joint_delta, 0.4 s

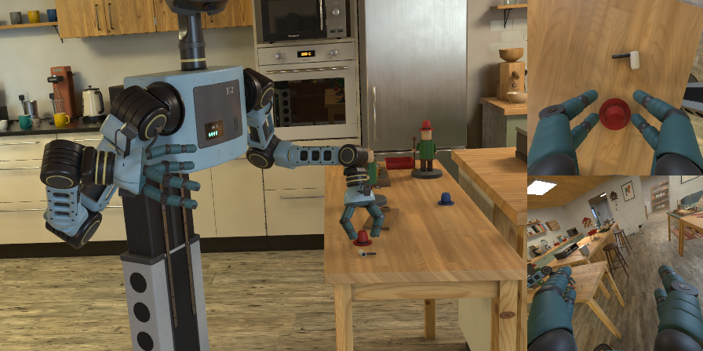R joints -33 15 75 135 -58 88 -121, 286 -364 358, 75 64 -19, 56 -76 -33, 112, tips 19 -66 131, 19 66 131, -19 66 131, -19 -66 131. L joints -27 36 13 119 52 -79 46, 348 321 34, 22 -27 -94, -78 -63 0, 46, tips 19 31 131, 19 -31 131, -19 -31 131, -19 31 131. Torso joints 811. Base. Camera 952 -1235 599, -49 84 -22, 87 49 -7

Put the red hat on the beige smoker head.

L499498497495497506496501t500500500i500500500m500500500r500500500 B500500500
